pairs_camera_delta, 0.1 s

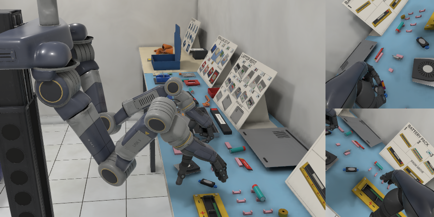R 102 191 918, 1 93 36, 96 -11 26, 96, tips 15 -12 123, 21 106 124, 4 106 125, -13 107 122, -28 104 102. L 144 129 1253, 0 93 36, -94 -12 32, 1, tips 18 -34 106, 19 -57 108, 6 -44 68, -10 -40 60, -21 -40 55. Base. Camera 620, 0 -93 -36

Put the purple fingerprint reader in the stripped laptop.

R: position x=+0 y=+0 z=+0 rotation rx=-0.1 ry=+0.0 rz=+0.0 | L: position x=-5 y=-24 z=+42 rotation rx=+0.0 ry=-2.8 rz=-1.0 grip=-1 thumb thumb_x=+0 thumb_y=-2 thumb_z=-1 index index_x=+0 index_y=+3 index_z=-2 middle middle_x=+0 middle_y=+0 middle_z=-1 ring ring_x=+0 ring_y=+0 ring_z=-1 little little_x=+0 little_y=+0 little_z=+0 | base forward=+0 left=+0 turn_left=+0.0
